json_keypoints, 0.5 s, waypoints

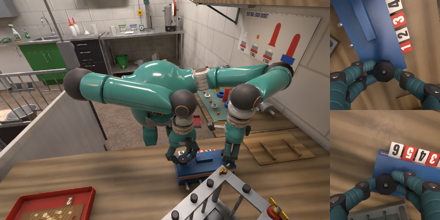R 485 34 99, 0 1 -100, -29 96 1, 24, tips 0 -21 145, 12 18 146, -12 22 146. L 488 200 98, 0 0 -100, -91 41 0, 24, tips 0 20 145, 12 -23 147, -12 -18 146. Base. Camera 797 -46 552, -80 8 -60, 13 99 -5
{"right": {"points": [484.8, 32.8, 218.7, 490.8, 13.4, 98.4, 478.3, 55.1, 99.0], "thumb": [0.0, -21.0, 144.8], "index": [11.5, 17.6, 145.6], "middle": [-11.5, 21.7, 146.4]}, "left": {"points": [488.0, 199.5, 218.3, 467.8, 208.7, 98.3, 507.7, 190.7, 98.2], "thumb": [0.0, 20.5, 145.0], "index": [11.5, -22.7, 146.9], "middle": [-11.5, -18.1, 146.0]}, "base": [0.0, 0.0, 0.000]}

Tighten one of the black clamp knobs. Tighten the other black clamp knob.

{"right": {"points": [483.9, 34.2, 218.7, 486.3, 20.6, 98.6, 481.3, 48.8, 98.8], "thumb": [0.0, 4.3, 133.0], "index": [11.5, 4.6, 140.2], "middle": [-11.5, -2.0, 136.4]}, "left": {"points": [487.8, 199.6, 218.4, 474.6, 205.6, 98.4, 500.8, 193.9, 98.3], "thumb": [0.0, -5.5, 132.7], "index": [11.5, 2.8, 136.8], "middle": [-11.5, -0.6, 138.5]}, "base": [0.1, 0.0, 0.000]}
